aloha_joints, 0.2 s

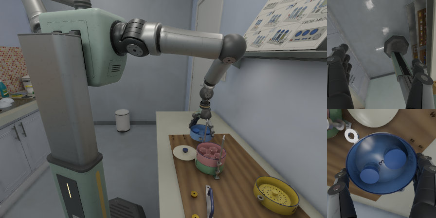R joints 52 86 -85 105 -58 -10 46, 354 -505 929, 2 1 -100, 51 86 2, 126, tips 0 -77 144, 23 74 146, 0 77 145, -23 73 146. L joints -8 140 22 113 -74 48 -136, 430 360 1371, 0 0 -100, 0 -100 0, 126, tips 0 76 145, 23 -74 147, 0 -74 147, -23 -74 147. Torso joints 905. Base. Camera -500 -547 1367, 88 31 -35, 34 -94 2
[-0.141, 2.443, 0.391, 1.968, -1.284, 0.838, -2.371, 1.00, 0.000, 0.076, 0.145, 0.023, -0.074, 0.147, 0.000, -0.074, 0.147, -0.023, -0.074, 0.147, 0.911, 1.499, -1.477, 1.829, -1.010, -0.180, 0.807, 1.00, 0.000, -0.077, 0.144, 0.023, 0.074, 0.146, 0.000, 0.077, 0.145, -0.023, 0.073, 0.146, 0.905, 0.000, 0.000, 0.000]

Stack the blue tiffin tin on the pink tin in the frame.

[-0.143, 2.443, 0.391, 1.966, -1.283, 0.837, -2.371, 1.00, 0.000, 0.076, 0.145, 0.023, -0.074, 0.147, 0.000, -0.074, 0.147, -0.023, -0.074, 0.147, 0.955, 1.589, -1.419, 1.985, -1.117, -0.170, 0.809, 0.96, 0.000, -0.042, 0.152, 0.023, 0.057, 0.151, 0.000, 0.056, 0.152, -0.023, 0.055, 0.151, 0.905, 0.000, 0.000, 0.000]
